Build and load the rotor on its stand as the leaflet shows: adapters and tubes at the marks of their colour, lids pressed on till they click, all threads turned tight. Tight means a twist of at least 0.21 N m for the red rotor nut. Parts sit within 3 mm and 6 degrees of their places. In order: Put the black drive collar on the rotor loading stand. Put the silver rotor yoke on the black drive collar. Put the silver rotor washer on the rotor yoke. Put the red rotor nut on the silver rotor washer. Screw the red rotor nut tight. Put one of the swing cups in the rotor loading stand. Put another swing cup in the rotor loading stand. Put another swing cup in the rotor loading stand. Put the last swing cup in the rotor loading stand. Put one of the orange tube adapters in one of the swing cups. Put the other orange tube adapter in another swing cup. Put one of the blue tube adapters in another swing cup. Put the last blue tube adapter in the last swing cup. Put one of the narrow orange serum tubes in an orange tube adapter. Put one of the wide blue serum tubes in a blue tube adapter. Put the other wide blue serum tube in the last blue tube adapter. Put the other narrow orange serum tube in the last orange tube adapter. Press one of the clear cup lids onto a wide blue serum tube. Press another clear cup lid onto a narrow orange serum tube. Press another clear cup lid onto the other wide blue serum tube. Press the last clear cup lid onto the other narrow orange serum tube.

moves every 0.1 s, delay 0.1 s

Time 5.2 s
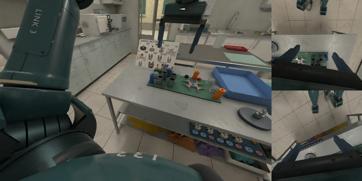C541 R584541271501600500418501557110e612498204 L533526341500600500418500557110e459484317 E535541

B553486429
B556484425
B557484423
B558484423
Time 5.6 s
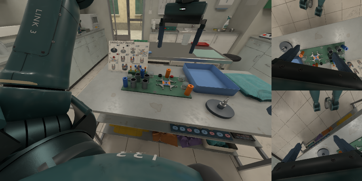C541 R584541271501600500418501557110e611498204 L533526341500600500418500557110e458484316 E535541

B558484423
B554485427
B550486432
B546488438
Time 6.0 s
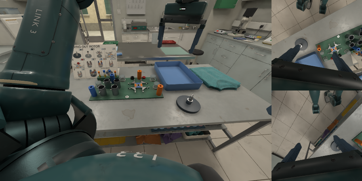C541 R584541271501600500418501557110e612498204 L533526341500600500418500557110e458484316 E535541

B540490447
B532492457
B524494467
B515497479
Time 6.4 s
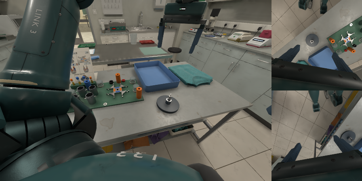C541 R584541271501600500418501557110e612498203 L533526341500600500418500557110e460484317 E535541

B507499491
hold
hold
hold
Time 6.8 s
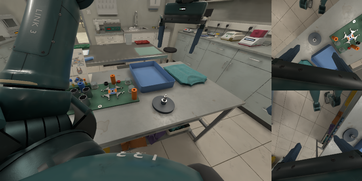C541 R584541271501600500418501557110e613498203 L533526341500600500418500557110e463484319 E535541

hold
L492497506500497500460
L482494512500493500460
L470491519500488500460
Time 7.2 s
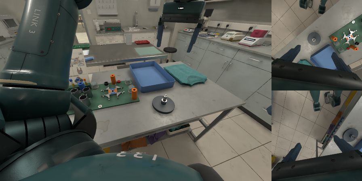C541 R584541271501600500418501557110e613498203 L531525343500600500416500555101e461484319 E535541

L462490525500484500460
L457491528500483500462e472500501
L455492530500482500500e472500500
L455494529500482500500e474503501
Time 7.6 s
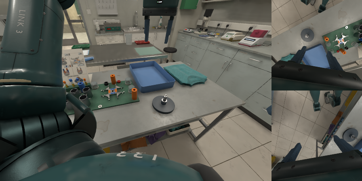C541 R584541271501600500418501557110e613498203 L515522353501600500406501534065e451484320 E535541

L454497530500482500500e475505502
L454500530500482501500e476510505
L454501530500482501500e477514507
L455505530500482500500e479514506
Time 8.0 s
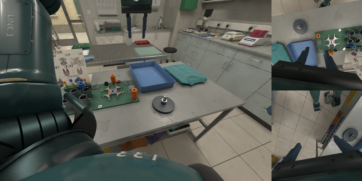C541 R584541271501600500418501557110e613498203 L497520365501600500401501511050e440487321 E535541

L455507530500482500500e482511504
L455509529500482501500e484513505
L456512528500482501500e485517507
L457517529500482501500
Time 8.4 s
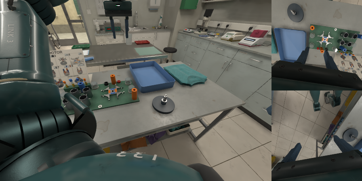C541 R584541271501600500418501557110e613498203 L475524379500600499402500480050e431493324 E535541

L458520528500482500500
L460523526501483500500
L461526526501483501500e489519507
L462531525500482501500e491523509
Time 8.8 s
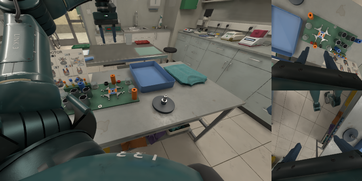C541 R584541271501600500418501557110e613498203 L459531389501600500409501458050e426500326 E535541

L465535523500482500500e491524509
L468539521500482500500e493522507
L472542518501482501500e492522506
L477545515501482501500e492523506
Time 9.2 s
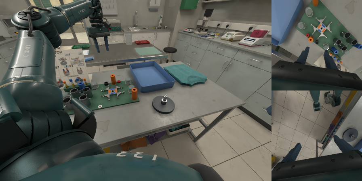C541 R584541271501600500418501557110e613498203 L442548400500600499426500433050e423510330 E535541

L480549513501482500500
L485550511500482500500
L488551508500482500500
L492551505501483500500
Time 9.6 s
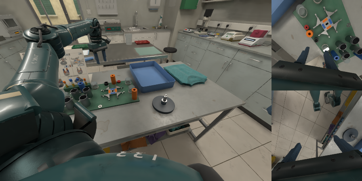C541 R584541271501600500418501557110e613498203 L435570406500600499447499415050e420519332 E535541

L494549503501484500500
L498539501500489500500
L499528501500494500500
L500514500
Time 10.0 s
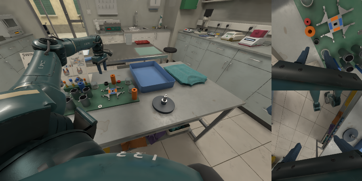C541 R584541271501600500418501557110e613498203 L432589407500600499465499406050e418527333 E535541

hold
hold
hold
L500508501
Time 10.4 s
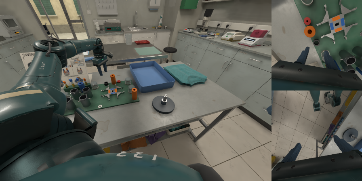C541 R584541271501600500418501557110e613498203 L432591407500600500466500406050e418528333 E535541

L499516502501500500500
L499520501
L499520501
L500521500
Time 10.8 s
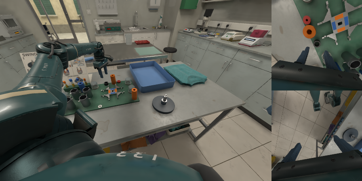C541 R584541271501600500418501557110e613498203 L432597407500600500466500406050e418531334 E535541

L500521500
L500520500
L500520500
L500520500
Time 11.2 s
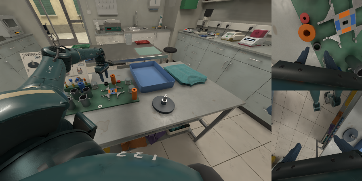C541 R584541271501600500418501557110e613498203 L432606407500600501466501406050e419534335 E535541

L500520501
L500517501
L500514500
L500509500
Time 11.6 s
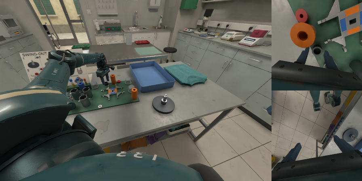C541 R584541271501600500418501557110e613498203 L432614407500600500466501406050e421538336 E535541

L500505500
hold
hold
L500500500500500500460
L500500500500500500460
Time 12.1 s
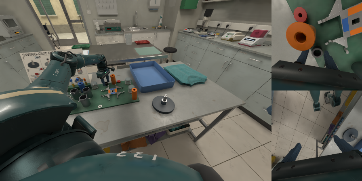C541 R584541271501600500418501557110e613498203 L432616407500600501466501406050e422539336 E535541

L500500500500500500460
L500500500500500500462
hold
hold
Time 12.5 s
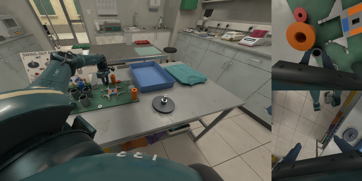C541 R584541271501600500418501557110e613498203 L432616407500600501466501406035e422539336 E535541

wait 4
L499500499
hold
hold
hold
L500491500
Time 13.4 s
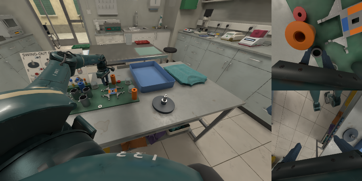C541 R584541271501600500418501557110e613498203 L432616407500600501466501406035e422539336 E535541

L500479500
L500466500
L502457499
L507452497
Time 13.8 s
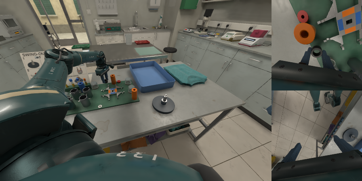C541 R584541271501600500418501557110e613498203 L432610407500600501466501406035e419536335 E535541

L514453493
L525462487
L535472482
L542479479
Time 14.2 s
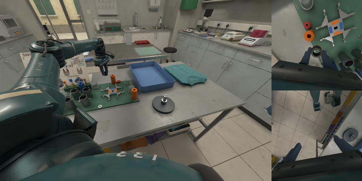C541 R584541271501600500418501557110e613498203 L438589404500600501466501406035e416528332 E535541

L544483478e502488499
L545487477
L546489476
L546491477
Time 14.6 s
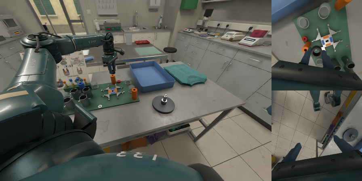C541 R584541271501600500418501557110e613498203 L457581395500600501466501406035e416523331 E535541

L547492477
L547494476
L546496477e520489506
L547496477e524488506
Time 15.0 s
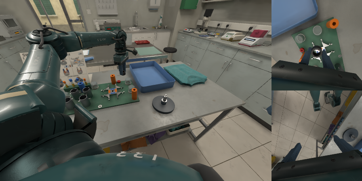C541 R584541271501600500418501557110e613498203 L476578385500600501466500406035e421521333 E535541

L547497476500500500500e526490506
L547498476e527492506
L547499476e530492506
L546500477e532494505
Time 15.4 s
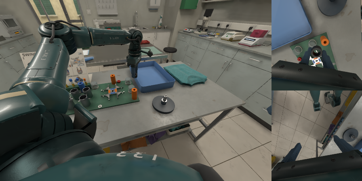C541 R584541271501600500418501557110e613498203 L494576376499600500466500406035e432516336 E535541

L546502476e534496504
L547502476e536495502
L547503476e538496501
L546505477e539498499
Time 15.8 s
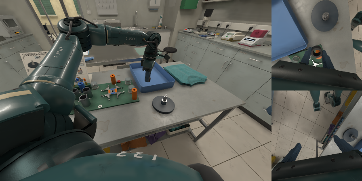C541 R584541271501600500418501557110e613498203 L514577365499600500466500406035e447513338 E535541

L545508477
L544511478
L539515480
L525519487
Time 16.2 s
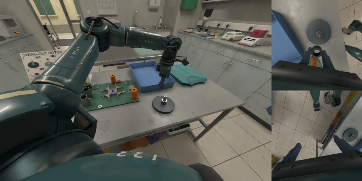C541 R584541271501600500418501557110e613498203 L536580354499600500466500406035e464514337 E535541

L510520495
L502513499
L500504500
hold
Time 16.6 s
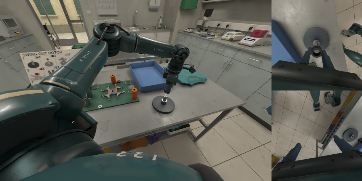C541 R584541271501600500418501557110e613498203 L544588351500600500466500406035e471517337 E535541

hold
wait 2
L500508501
L500518502
L500523501
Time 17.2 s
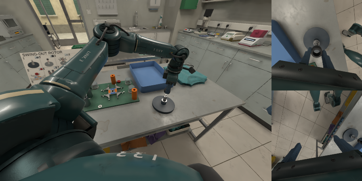C541 R584541271501600500418501557110e613498203 L543589351500600500466500406035e471518337 E535541

L500523500
L500523500
L500523500
L500522500
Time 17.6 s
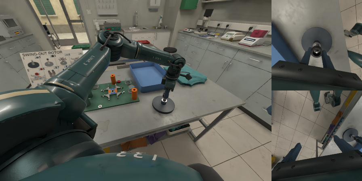C541 R584541271501600500418501557110e613498203 L543599351499600500466500406035e472523338 E535541

L500520500
L500511500e502503500
Le501497499
hold
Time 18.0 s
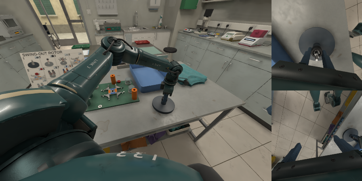C541 R584541271501600500418501557110e613498203 L543606351500600500466500406035e474527338 E535541

hold
L500501500500501500511
hold
L500500500500500500500
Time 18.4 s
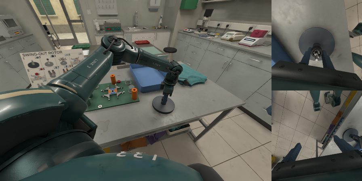C541 R584541271501600500418501557110e613498203 L543607351500600500466500406036e474526338 E535541

hold
hold
hold
L500491500
